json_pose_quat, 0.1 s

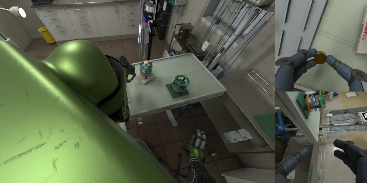R 408 -72 198, 90 40 -17, 16 7 99, 49, tips 0 -34 145, 12 33 146, -12 33 146. L 373 545 138, -3 1 -100, 99 -10 -3, 17, tips 0 18 145, 12 -16 147, -12 -16 147. Base. Head 52 57. Camera 75 57 812, 34 43 -84, 79 -62 0
{"right": {"position": [0.408, -0.072, 0.198], "rotation": [0.349, 0.417, 0.641, 0.542], "gripper": 0.049, "thumb": [0.000, -0.034, 0.145], "index": [0.012, 0.033, 0.146], "middle": [-0.012, 0.033, 0.146]}, "left": {"position": [0.373, 0.545, 0.138], "rotation": [0.013, -0.742, -0.671, 0.008], "gripper": 0.017, "thumb": [0.000, 0.018, 0.145], "index": [0.012, -0.016, 0.147], "middle": [-0.012, -0.016, 0.147]}, "base": [0.000, 0.000, 0.000], "head": [0.907, 0.987]}

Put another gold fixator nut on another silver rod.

{"right": {"position": [0.407, -0.071, 0.198]}, "left": {"position": [0.417, 0.498, 0.152], "rotation": [0.008, -0.792, -0.610, 0.011], "gripper": 0.002, "thumb": [0.000, 0.012, 0.143], "index": [0.012, -0.010, 0.145], "middle": [-0.012, -0.010, 0.145]}}
